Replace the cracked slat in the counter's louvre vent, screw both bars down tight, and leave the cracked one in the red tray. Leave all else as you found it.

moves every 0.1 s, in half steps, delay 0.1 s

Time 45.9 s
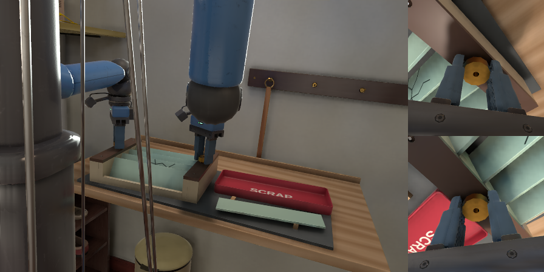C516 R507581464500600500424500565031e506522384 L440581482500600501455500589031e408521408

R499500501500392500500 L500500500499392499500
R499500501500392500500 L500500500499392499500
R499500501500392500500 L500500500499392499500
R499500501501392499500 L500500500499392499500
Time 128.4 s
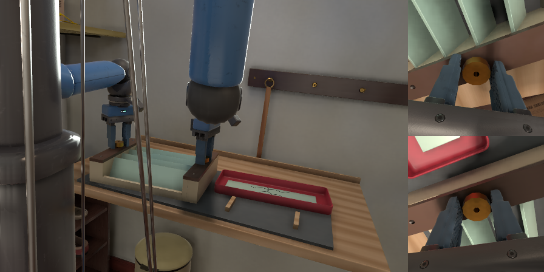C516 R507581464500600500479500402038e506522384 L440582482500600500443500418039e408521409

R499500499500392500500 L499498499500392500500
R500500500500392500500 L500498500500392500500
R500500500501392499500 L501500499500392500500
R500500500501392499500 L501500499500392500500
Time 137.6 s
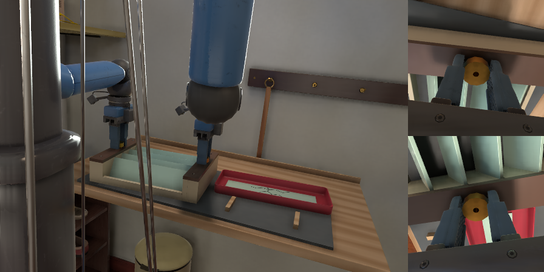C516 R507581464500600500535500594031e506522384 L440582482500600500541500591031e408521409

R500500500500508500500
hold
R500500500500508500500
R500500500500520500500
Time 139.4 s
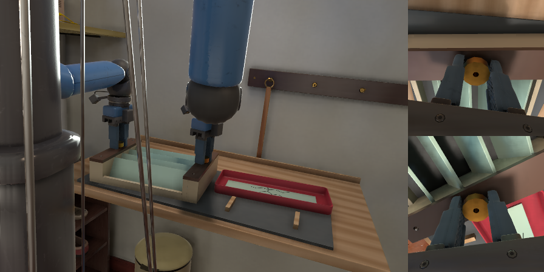C516 R507582464500600500552500585031e506522384 L440582482500600500544500590031e408521409

hold
hold
hold
hold
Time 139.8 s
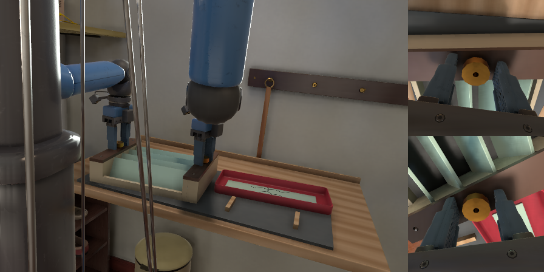C516 R507582464500600500553500585046e506522384 L440582482500600500545500589047e408521409

hold
R500486500500500500540 L500486500500500500540
R500466500500500500540 L500464500500500500540
R499444496500500500534 L500442494500500500533
R498426490 L498426487
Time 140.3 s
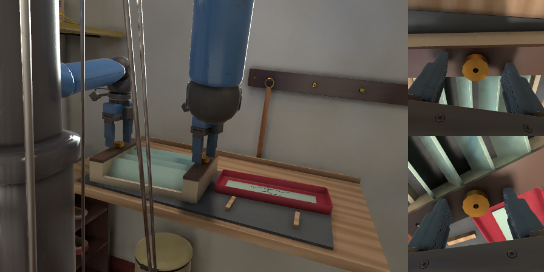C516 R507578464500600500553500585074e506522384 L440578482500600500546500589075e408521409

R497426483 L497428483
R496442482 L496444482
R497464486 L497464486
hold
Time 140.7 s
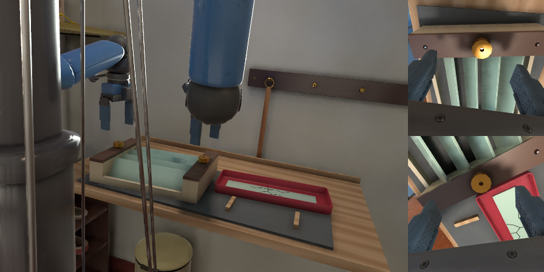C516 R507563460500600500553500585094e506522382 L439563479500600500546500589094e407522407

R500498500 L500498500
hold
hold
hold
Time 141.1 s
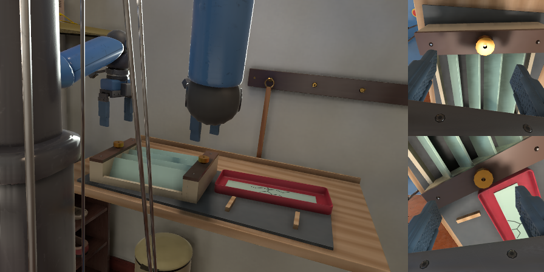C516 R507562460500600500553500585094e506522383 L439562478500600500546500589094e408522407

hold
hold
hold
hold
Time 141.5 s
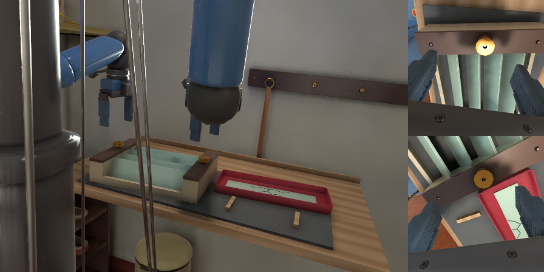C516 R507562460500600500553500585094e506522383 L439562478500600500546500589094e408522407

hold
hold
hold
hold
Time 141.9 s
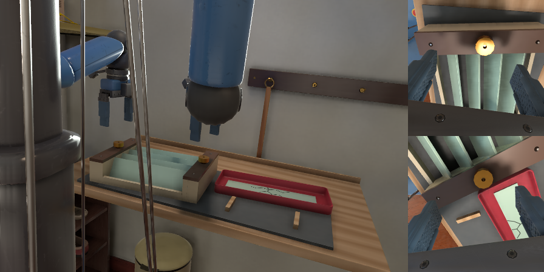C516 R507562460500600500553500585094e506522383 L439562478500600500546500589094e408522407

hold
hold
hold
hold
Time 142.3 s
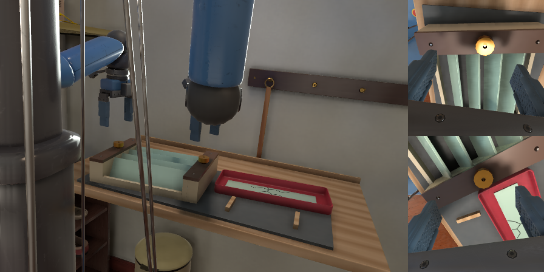C516 R507562460500600500553500585094e506522383 L439562478500600500546500589094e408522407

done
